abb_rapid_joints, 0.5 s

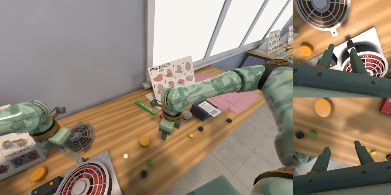R joints 99 52 -109 132 107 -91 65, 349 -200 940, 0 1 -100, 67 -74 -1, 58. L joints 100 50 -108 116 111 -89 -118, 426 218 942, 1 0 -100, -50 -86 0, 39. Torso joints 341. Base. Camera 144 -29 1384, 70 -25 -67, -34 -94 0
T_ROB_R: MoveAbsJ [99.1,52.1,-108.6,131.9,106.9,-91.1,65.4], vmax, fine, tool0;
T_ROB_R: g_MoveTo 57.8;
T_ROB_L: MoveAbsJ [100.4,49.8,-108.1,115.7,111.4,-89.3,-117.6], vmax, fine, tool0;
T_ROB_L: g_MoveTo 38.7;
Set_torso [341.1];
Set_base [0.0,0.0,0.0];

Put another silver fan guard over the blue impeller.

T_ROB_R: MoveAbsJ [99.2,51.9,-108.6,131.9,106.9,-91.1,65.5], vmax, fine, tool0;
T_ROB_L: MoveAbsJ [100.3,49.9,-108.0,115.8,111.3,-89.2,-117.7], vmax, fine, tool0;
Set_base [0.0,-0.9,-9.7];
